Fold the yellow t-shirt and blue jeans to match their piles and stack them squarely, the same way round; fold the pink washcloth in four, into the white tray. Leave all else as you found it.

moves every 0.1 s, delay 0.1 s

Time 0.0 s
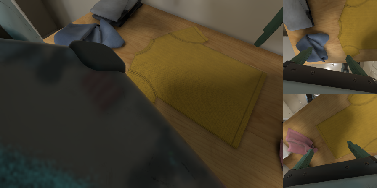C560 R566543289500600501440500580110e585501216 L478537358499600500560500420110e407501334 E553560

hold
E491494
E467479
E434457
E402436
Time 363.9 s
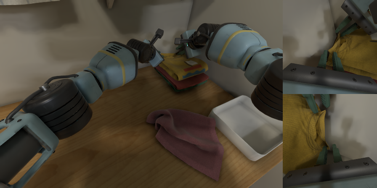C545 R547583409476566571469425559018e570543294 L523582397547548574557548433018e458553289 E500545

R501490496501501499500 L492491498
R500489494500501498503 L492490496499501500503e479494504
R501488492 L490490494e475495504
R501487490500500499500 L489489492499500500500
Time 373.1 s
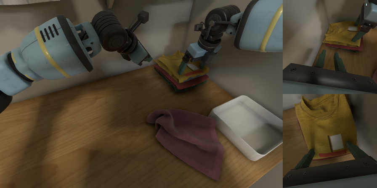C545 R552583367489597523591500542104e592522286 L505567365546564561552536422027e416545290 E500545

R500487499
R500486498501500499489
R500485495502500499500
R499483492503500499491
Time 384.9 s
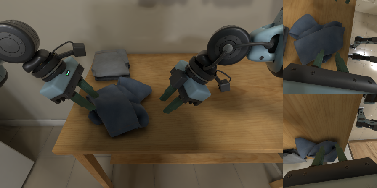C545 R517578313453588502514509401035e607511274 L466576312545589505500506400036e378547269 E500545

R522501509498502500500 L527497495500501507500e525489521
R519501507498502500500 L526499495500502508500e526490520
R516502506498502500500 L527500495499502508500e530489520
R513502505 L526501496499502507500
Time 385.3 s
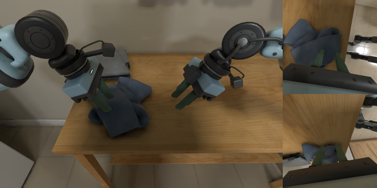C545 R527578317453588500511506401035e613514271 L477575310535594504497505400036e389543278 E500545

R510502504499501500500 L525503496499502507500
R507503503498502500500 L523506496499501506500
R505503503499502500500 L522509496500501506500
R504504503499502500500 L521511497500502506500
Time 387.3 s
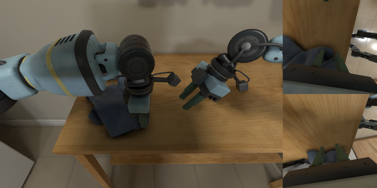C545 R533583320453588499504502400035e615517271 L501590307509600501490502400036e421543291 E500545

L501514500501500501497
L501513500501500502500
L501513500
L501512500501500501500
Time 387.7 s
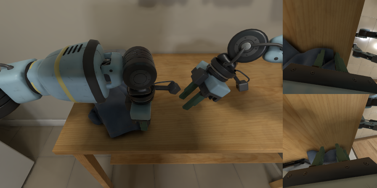C545 R533583320453588499504502400035e615517271 L502596307507600502490503401033e422544291 E500545

L501510500501500501500
L501508500
L500505500500500500503
hold
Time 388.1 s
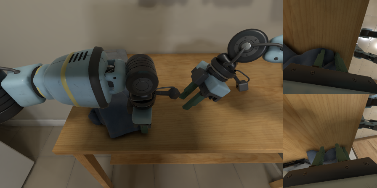C545 R533583320453588499504502400035e615517271 L502600307506600503490503401033e422546292 E500545

hold
L500501500500500500497
hold
hold
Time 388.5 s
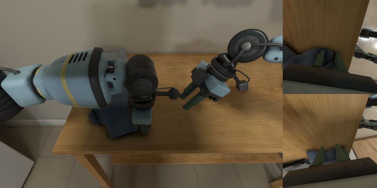C545 R533583320453588499504502400035e615517271 L502600307506600503490504401033e422546292 E500545

L500501500
L500501502500500500497
L500501503500500500491
L500501504
L500501503499500500496
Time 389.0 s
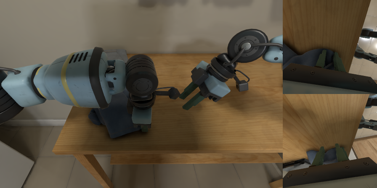C545 R533583320453588499504502400035e615517271 L502600307506600503490504401024e423546292 E500545

L500501503
L500501503500500500494
L500501504
L500501504500500500495
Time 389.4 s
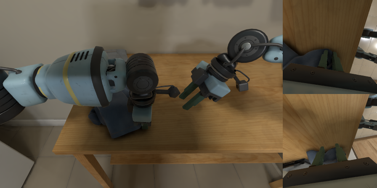C545 R533583320453588499504502400035e615517271 L502600309506600503490504401015e423546292 E500545

L500501504
L500502503500500500496
L500502503
hold
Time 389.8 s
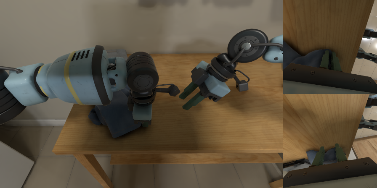C545 R533583320453588499504502400035e615517271 L502600310506600503490504401009e423546292 E500545

L500502502
L500502502500500500495
L500502501500500500495
hold
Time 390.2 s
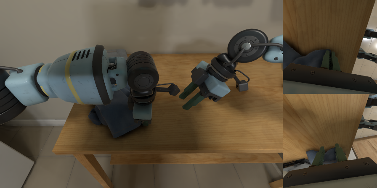C545 R533583320453588499504502400035e615517271 L502600310506600503490504401005e424546292 E500545

hold
L500503501
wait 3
L499498500
L498492500500500498500
L498487500500500497500
L497484499500500497500
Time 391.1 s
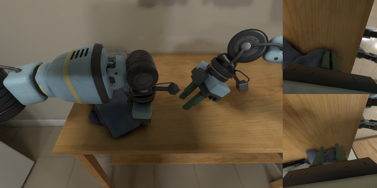C545 R533583320453588499504502400035e615517271 L502598310507600503490504401005e423546292 E500545

L496482499500500497500
L495481499500500496500
L493480499500500496500e486490497
L492479498500500496500
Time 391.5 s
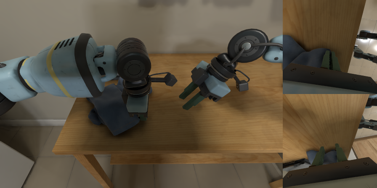C545 R533583320453588499504502400035e615517271 L500591310512599503490504401005e419544291 E500545

L492479499500500495500
L491479499500500494500
L489479499500499494500
L488480498499499493500
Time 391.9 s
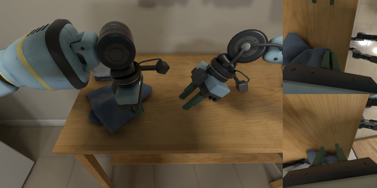C545 R533583320453588499504502400035e615518271 L497582309520598503491505401005e412541289 E500545

L486481498499499493500
L485481498500499493500
L484482499500499493500
L484484499500499493500
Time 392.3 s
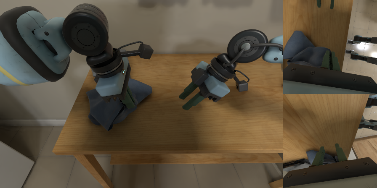C545 R533583320453588499504502400035e615518271 L491573309530595503493506400005e403540286 E500545

L484486499500500494500
L485487498499500495500e481499490
L487488499499499495500e482499490
L489490499500499496500e487500492
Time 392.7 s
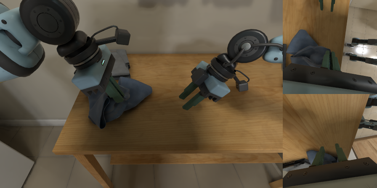C545 R533583320453588499504502400035e615517271 L484566308539592503494506400005e394540281 E500545

L494494499e492499495
L498499500
hold
hold
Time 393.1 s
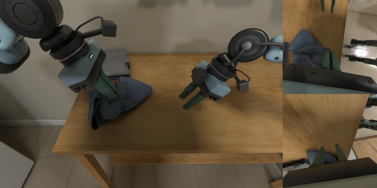C545 R533583320453588499504502400035e616517271 L481564308542591503495506400005e390539279 E500545

hold
hold
L498495502501500499500
L497490503502499498500
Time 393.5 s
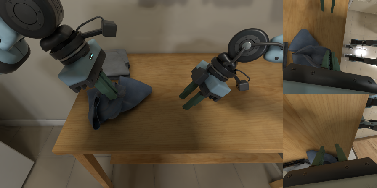C545 R533583320453588499504502400035e615517270 L481564308542591503495506400005e390539279 E500545

L496487504503499497500
L495486505503499497500
L494484507503498497500
L494482508504498497500
